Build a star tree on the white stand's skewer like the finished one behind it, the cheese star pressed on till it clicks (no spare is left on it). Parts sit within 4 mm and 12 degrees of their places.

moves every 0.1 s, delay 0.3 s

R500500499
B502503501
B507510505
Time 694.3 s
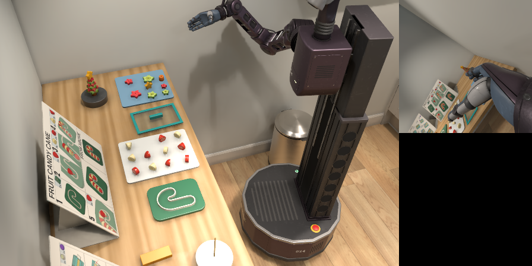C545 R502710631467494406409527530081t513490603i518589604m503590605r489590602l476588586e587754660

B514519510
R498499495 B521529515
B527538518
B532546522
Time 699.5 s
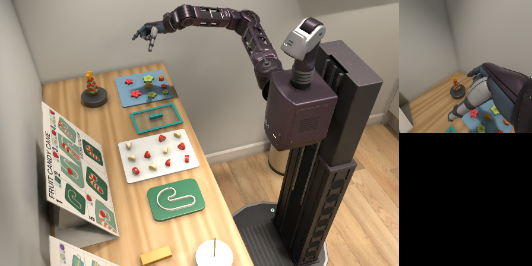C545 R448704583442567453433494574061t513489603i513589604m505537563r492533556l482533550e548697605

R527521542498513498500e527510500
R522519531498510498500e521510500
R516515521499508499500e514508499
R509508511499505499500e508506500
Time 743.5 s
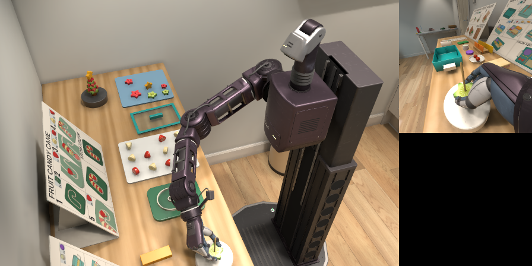C545 R513762394567571478469500405020t513517604i513561605m506538555r492535549l482534545e499728492

Ri500501500m500500505
R501499500t500497500i500504500m500500505l501499504
R501494500m500500504r500500502
R501488500l500499503e496489501
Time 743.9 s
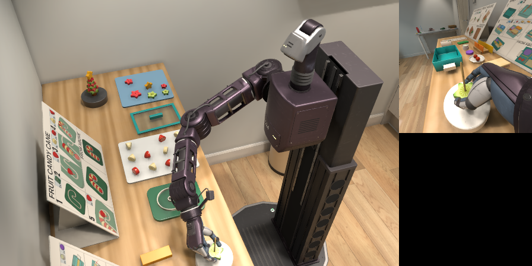C545 R513762394567571478469500405023t513514604i513564605m506537556r492535550l482534545e499728492

R501476500m500500502r500500502
R500466500l500500502
R501456500r500500502
R501453501t500501500i500499500r500499502
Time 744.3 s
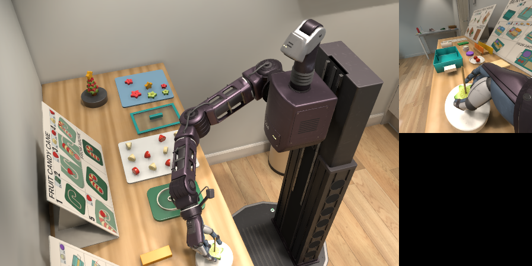C545 R513759394567571478469500405028t512512604i513567605m506537561r492535553l482533549e498726492

R501452502t500506500i500494500m500500499r500499501l500500499
R498457504500501500500t500501500i500499500m500499500l501500500e494467506
R492466511500503500500
R484478520500505501500i500502500m500500501l500500501
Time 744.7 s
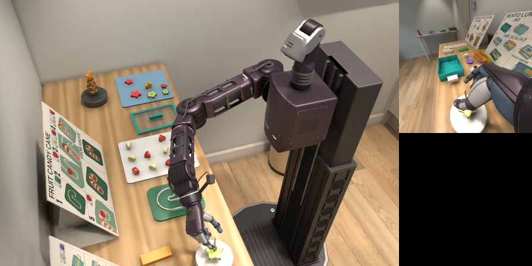C545 R513742394567571478469500405027t513512604i513567605m506537562r492534555l482533550e495717493

R476489531500508501500
R469497540500510500500
R465500545500511500500
R463500547500512500500e488496553
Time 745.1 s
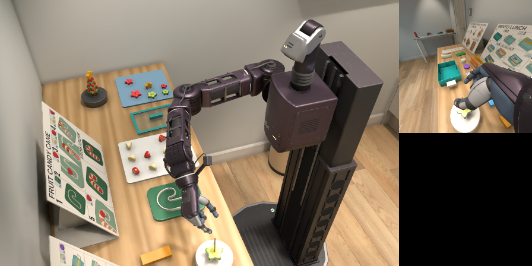C545 R509729399565571475464500407025t512513604i513566605m506536563r492534555l482533550e492706498

R464500547500512501500e493493551
R464501547501512501500e496494549
R465501546501511500500e500499548
R464499545500511500500e502497544
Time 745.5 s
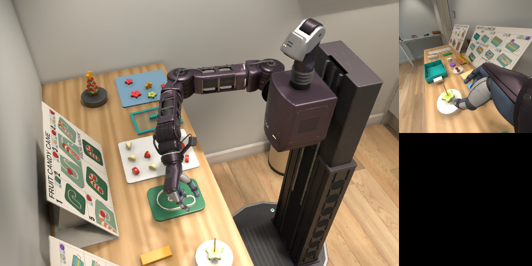C545 R494729417560571464449500414026t512513604i513566605m506537563r492534555l482533550e486704517

R464501546501511500500e504502542
R464499546501512501500e506499539
R464501546501512501500
R464500546501512501500
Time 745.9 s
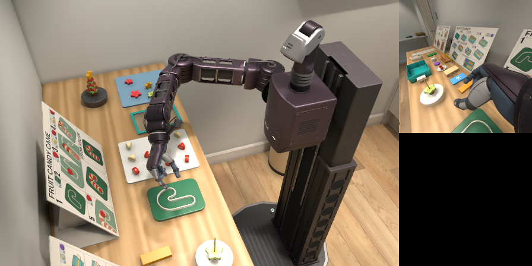C545 R478729436553571455436500423026t512513604i513566605m506537563r492534555l482533550e485703537

R466500547501512500500
R467502548501512500500
R468502549500512500500e514502532
R470503549500512501500e514499529
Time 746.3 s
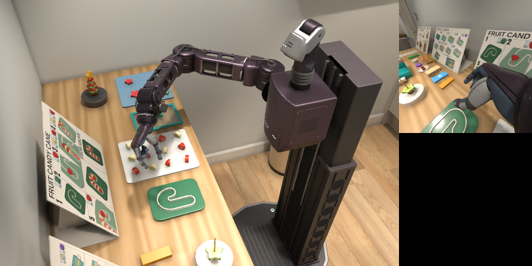C545 R463730455544573447424500435026t512513604i513566605m506537563r492534555l482533550e489703553

R472504551501513501500
R474505551501512501500
R476506552501512500500
R478507553501512500500
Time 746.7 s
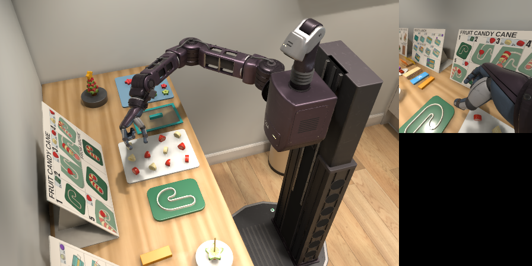C545 R450731475535573441414500449026t512513604i513566605m506537563r492534555l482533550e494704566

R480508555501513500500
R483509555501513501500
R485510555501512501500e519500522
R487511555501512500500
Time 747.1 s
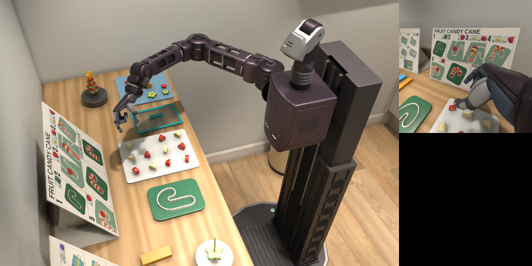C545 R439734497524573436406500465026t512513604i513566605m506537563r492534555l482533550e501706576

R489512556500512500500
R492512555500512500500
R494514557501512500500
R496514556501512500500
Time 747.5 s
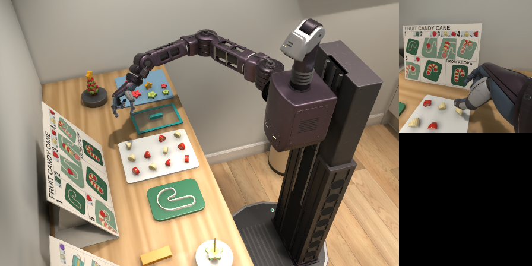C545 R433738520512574434402500482026t512513604i513566605m506537563r492534555l482533550e508707585

R498515556501512500500
R500516556501512500500
R503517557501511500500
R504517556501511500500
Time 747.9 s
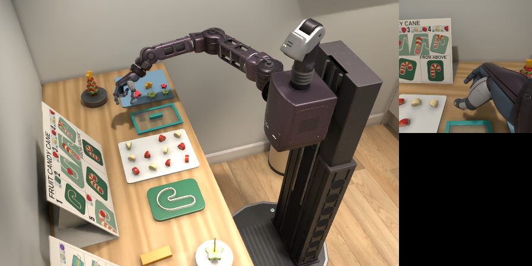C545 R430744543501574433400500499026t512513604i513566605m506537563r492534555l482533550e516709591

R506517555501511500500
R507518555501511500500
R508518554501510500500
R508518552501510500500
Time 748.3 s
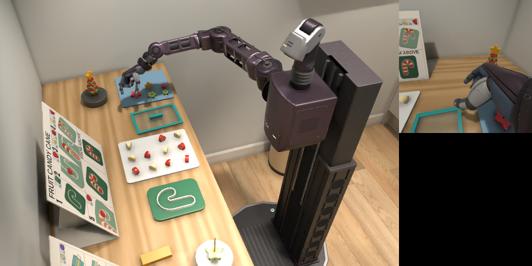C545 R430751566490575434401500514026t512513604i513566605m506537563r492534555l482533550e523710596

R507515546501509500500
R506512538501508500500
R504508525500505500500
R503505515500503500500
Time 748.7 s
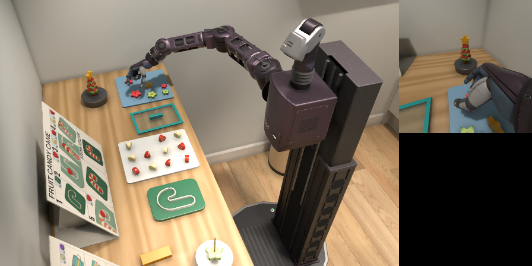C545 R433759588481575437404500528026t512513604i513566605m506537563r492534555l482533550e527711598

R502502506
R501500501
hold
hold
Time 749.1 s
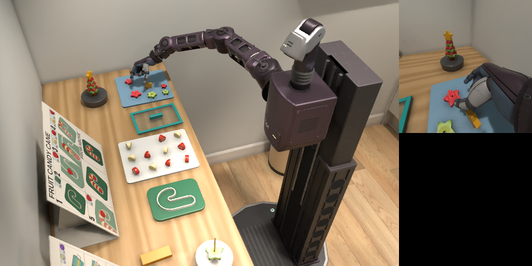C545 R434762599477575438406500535026t512513604i513566605m506537563r492534555l482533550e528712598

hold
hold
R500499498
R500499497
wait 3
R499502495
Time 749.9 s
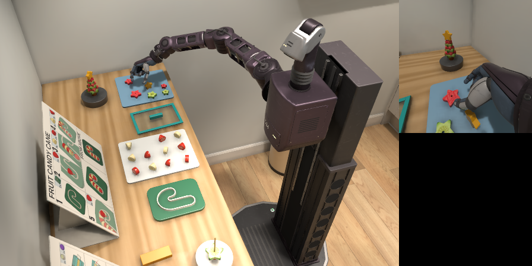C545 R434762598477575438406500535026t512513604i513566605m506537563r492534555l482533550e527712598

R498506490
R495511483
R494514480
R494516481
R495517486t500501500i500499500
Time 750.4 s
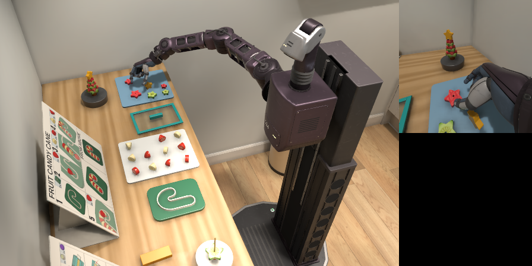C545 R434763597477575438406500535026t512513604i513566605m506537563r492534555l482533550e527712598

R498515492t500506500i500495500m500500499l500500499
R499511496t500503500i500497500
Rt500505499i500496499
Rt500499500i500501500l501500500
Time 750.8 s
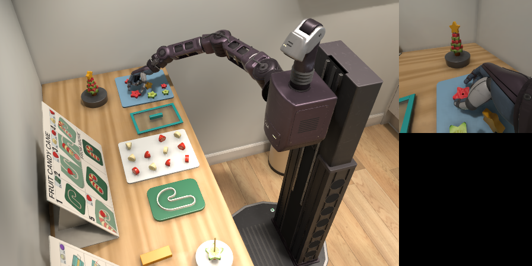C545 R431770590477575438406500534026t512513604i513566605m506537563r492534555l482533550e525715597

R501499499t500499500i500501500
Rt500503500i500497500
Ri500496500
Rt500504500i500496500
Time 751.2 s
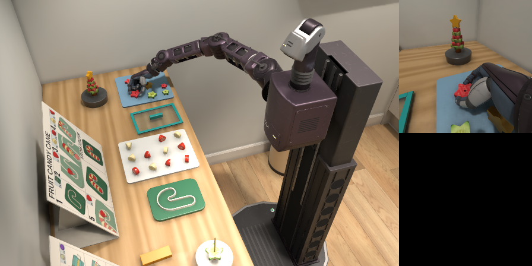C545 R431773589477575438406500535019t513518604i513561605m506537562r492534555l482533550e524717596

Rt500499500i500501500
Rt500504499i500496499
Rt501508498i501492498m500500497r500500497l500500498
hold
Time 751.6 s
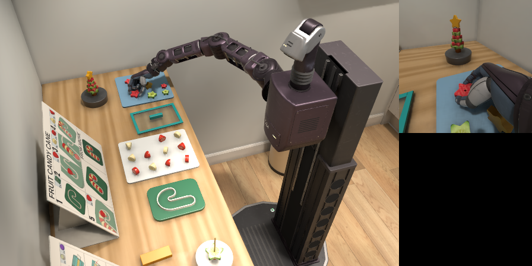C545 R431773589477575438406500535017t513519604i513560605m506537562r492534555l482533550e524717596

Ri501492499m500500497
Rt500503500i500496500m500500497r500500498l501500498
Rr500500498
Rm500500498
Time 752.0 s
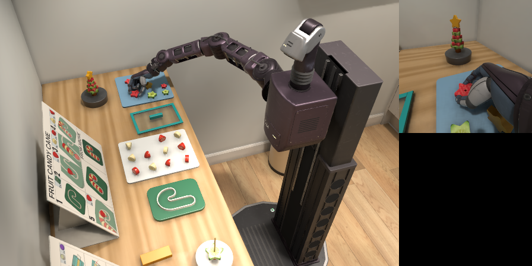C545 R431773589477575438406500535015t513520604i513559605m506537559r492534553l482533548e524717596

Rt500506499i501495499r500501499l500501499
R501494498
R501488498
R501476497
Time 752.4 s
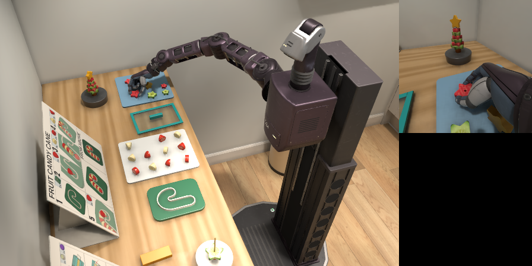C545 R431773589477575438406500535016t513519604i512559605m506537556r492534551l483533546e524717596

R503467495
R506460487500498500500
R510459478500497500500t501507499i500494499r500500499
R514465467500495500500t501508499i501492499m500501499r500501499l500501499
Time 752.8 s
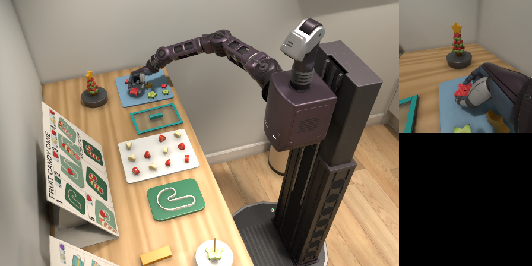C545 R431766589477575438406500535016t512520604i513559605m506537556r492535550l482534546e525714597

R518472457500494500500t501509498i501491498m500501498r500501498
R521480450500493500500t501510498i501490498l500500498
R522484446500492500500t501512497i501489497m500500498r499501498l500500498
R522487445500492500500i501488497
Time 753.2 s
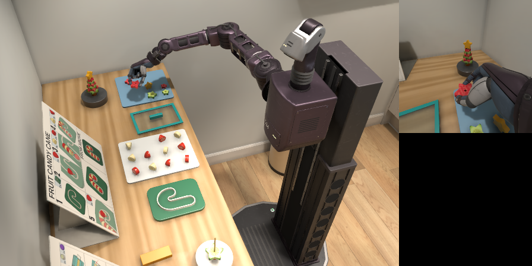C545 R435752579480575437405500530015t513520604i513559605m506537555r492535550l482534545e531708601

R522489445500492500500l500501499
R522489445499492500500r500500499
R522490445499492499500
R522490446499492499500
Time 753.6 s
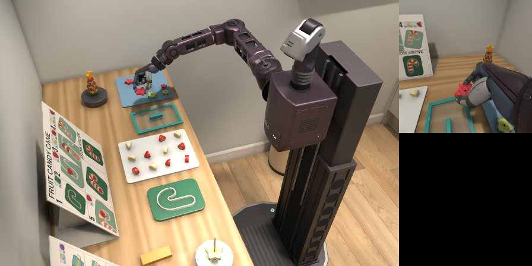C545 R444746558486576436402499520015t513521604i512558605m506538553r491536548l482535543e536705602

R522490445500492500500
R523490445500492500500
R523492445500492500500
R523492445500492500500
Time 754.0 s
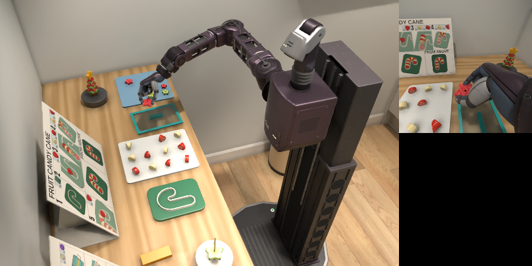C545 R453742536494575435400500509015t513521604i512558605m506538553r491536547l482535543e535706602

R523492444500492500500
R522493445499492500500e470500483
R522494446499492500500
R523493445500491500500t500510498i502490498
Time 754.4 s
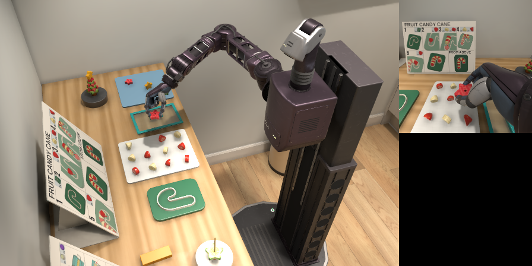C545 R462738514501576435400500499015t513521604i512558605m506538553r491536547l482535543e527708598

R523495444500491499500t500509498i502491498
R523495445500492500500i502490498
R523495445500492500500t501511497i502489497
R523496445500492500500t501510498i501490498e466503456
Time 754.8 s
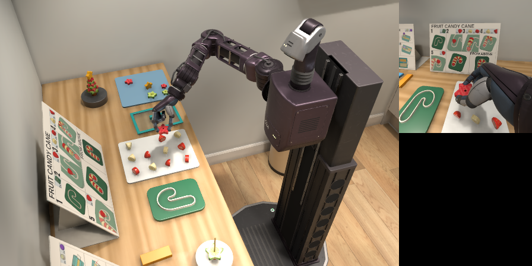C545 R472736492508576435401500487015t512520604i513558605m506538553r491536547l482535543e514709590

R523497445500492500500t501509498i501491498e468502451
R523497445500493500500t501508499i500493499e472503448
R523498445500493500500t501505499i500495499m500500501r500500501l500499501e476504446
R523498445499492500500r500500502e481501444
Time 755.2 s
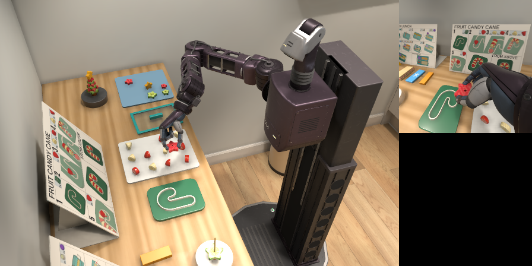C545 R481734470516576436403500476015t512520604i513558605m506538553r491536547l482535543e499712573

R524500446499492500500i501494499m500500502r500499502l501499502e485501446
R523499446500492500500t501507498i501493498
R524499445500492500500t500506499i500494499
R524500445500492500500t500507499i500493499
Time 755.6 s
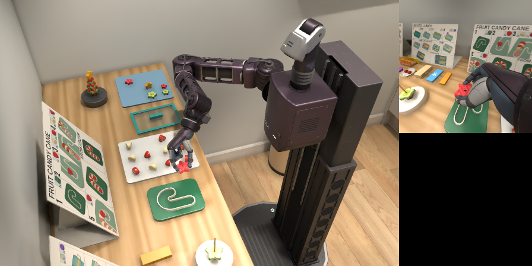C545 R490734448523575438406500466016t513520604i513559605m506537554r491536548l482534544e489713551

R524500445499492501500t500509498i501492498m500500499r500501499l500501499e502500445
R523500445499492501500t501510498i502490498e506497445
R523499446500493500500t501511498m500500498r500501498e509498448
R523500447500493500500t501512497i501488497l500500499e512498451
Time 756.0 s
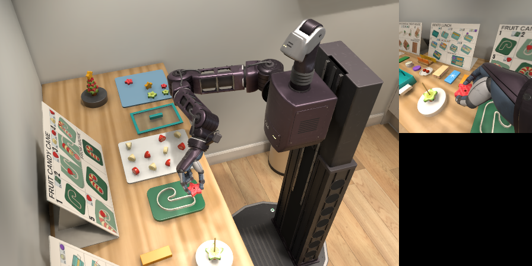C545 R499733426530576442411501455016t512520604i512559605m506537555r492535549l482534545e485713528

R522500449499493500500i501488497e515495452
R517505459499494500500e513492464
R513510469500496500500e511494474
R507513483e507499485
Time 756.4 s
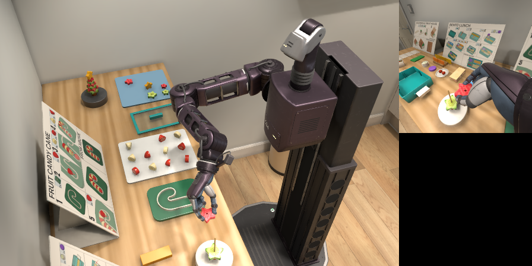C545 R508734404536576445416500446015t512521604i512559605m506537553r492536547l482535543e489712507

R503511493499499501500
R501507499t501509498i502490497
Rt500505499i501493498
Rt500504499i501495499m500500501r500500501l500500501
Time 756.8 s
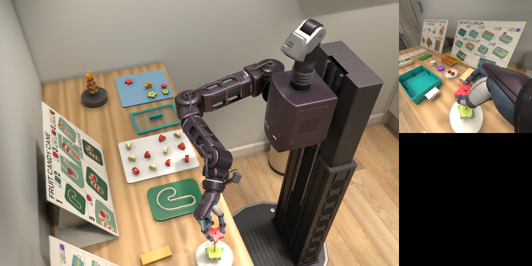C545 R513738393538576447419500442015t512521604i512559605m506537553r492536547l482535543e493710495

Rm500500502r500499502
Rt501506499l501499502
Rm500500502
hold
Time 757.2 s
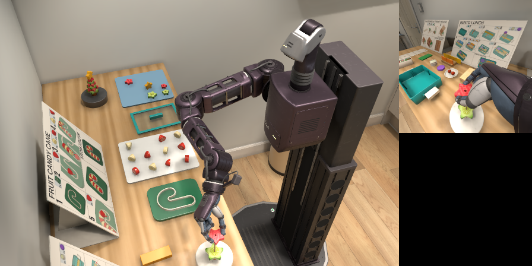C545 R513739393538575446419499441016t512520604i513559605m506537554r492536548l482535543e494711495

R501500501
R501500502
hold
hold
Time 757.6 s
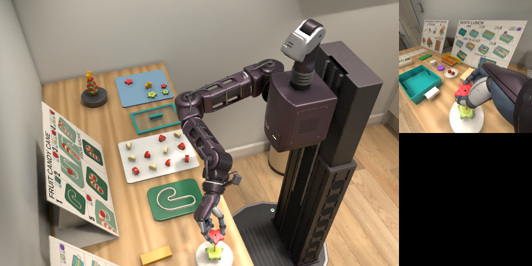C545 R513739393538575446419499441016t513520604i513559605m506537556r492535549l482534545e493711495

hold
R500501500
R500503500
R500505500501500500500
R501507500
R501509500
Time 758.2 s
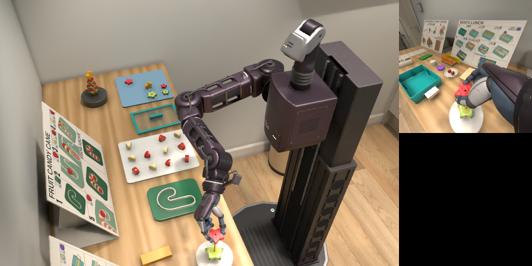C545 R513739394538575446419499441016t513520604i513559605m506537556r492535549l482534545e493712495

R501513500
R501520500
R501528500
R501532500e503520502
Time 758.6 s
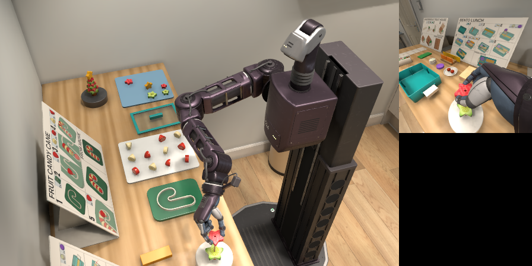C545 R513742394538576447419500441016t513520604i513559605m506537556r492535549l482534545e493713495

R501530500e503517502
R501523500
R501514500
R501507500
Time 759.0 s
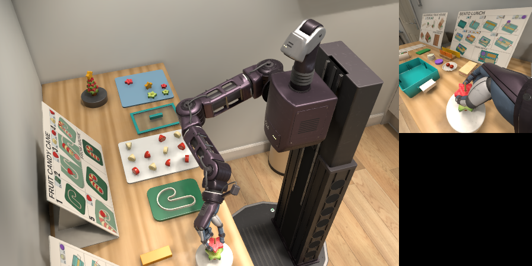C545 R513752394538576447419500441016t513520604i513559605m506537556r492535549l482534545e494720495

hold
hold
Rt500506499
Rt499505499r500500501
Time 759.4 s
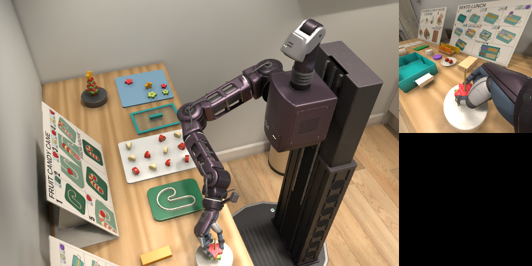C545 R513759394538576447419500441016t513520604i513559605m506537556r492535549l482534545e495724496

Rt500503500i500497500
Rt501500500i500500501r500500499
Rt500498500i500502500r500500499
Rt500496500i500503500
Ri500503499
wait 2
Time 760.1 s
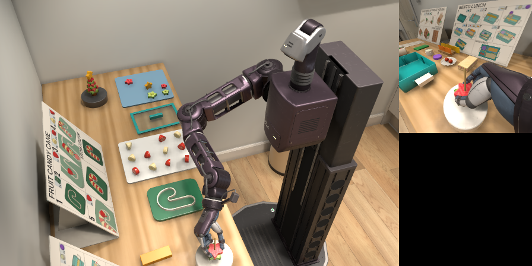C545 R513759394538576447419500441018t513518604i513561606m506537556r492535549l482534545e495724496

hold
R501497500t500497500i500502500m500499502r500500502l500500501
R501492500m500499504r500498503
R500482500m500500505r500498503
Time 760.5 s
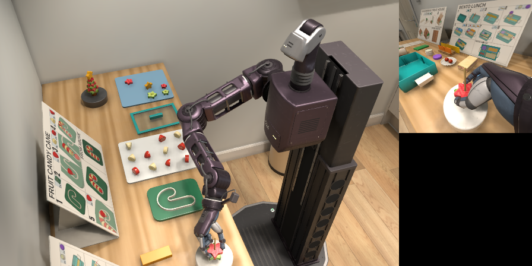C545 R513759394538576447419500441022t513516604i513563605m506537556r492535549l482534545e495724496

R500471500r500499503l500500501
R501461500t500504500i500498500m500500502r500500503l500499504e495473499
R501455500t500509499i501493500m500500499r500501500l500500502e495469500
R499457504500501500500t500503500i500498500m500500501r500500502l500500503e495472503
